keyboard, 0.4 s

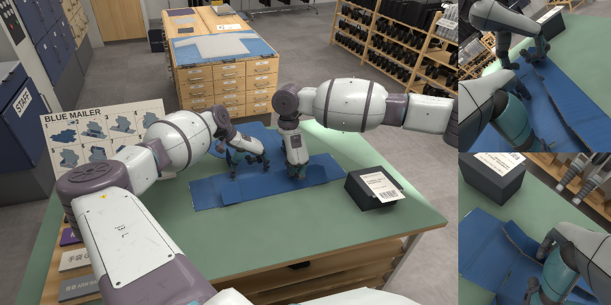R 186 667 731, -10 93 37, 23 38 -90, 24, tips 24 26 133, 26 86 132, 9 55 93. L 49 694 738, -1 100 1, -97 -1 -23, 69, tips 21 2 154, 19 -120 153, 9 -55 91. Base. Camera 1535, -2 64 77, 100 3 0

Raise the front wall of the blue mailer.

R> f25 w9 k7 l2 z3 index -1 4 3 L> x2
